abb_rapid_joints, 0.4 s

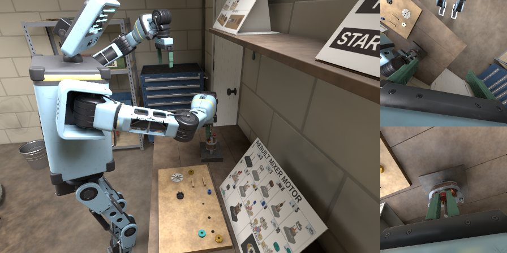R joints 79 27 -72 71 71 -92 74, 554 -198 954, 0 0 -100, 54 84 0, 14. L joints 121 7 -73 71 -74 115 -109, 431 11 1317, 0 0 -100, 0 100 0, 110. Torso joints 513. Base. Camera -54 -992 1547, 46 74 -48, 84 -54 -2
T_ROB_R: MoveAbsJ [79.1,27.0,-72.1,70.9,71.1,-92.3,73.7], vmax, fine, tool0;
T_ROB_R: g_MoveTo 14.2;
T_ROB_L: MoveAbsJ [120.7,6.5,-72.7,70.6,-74.1,115.0,-109.0], vmax, fine, tool0;
T_ROB_L: g_MoveTo 110.0;
Set_torso [512.6];
Set_base [0.0,0.0,0.0];

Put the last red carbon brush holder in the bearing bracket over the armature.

T_ROB_R: MoveAbsJ [79.1,27.1,-72.2,71.0,71.0,-92.2,73.7], vmax, fine, tool0;
T_ROB_R: g_MoveTo 38.2;
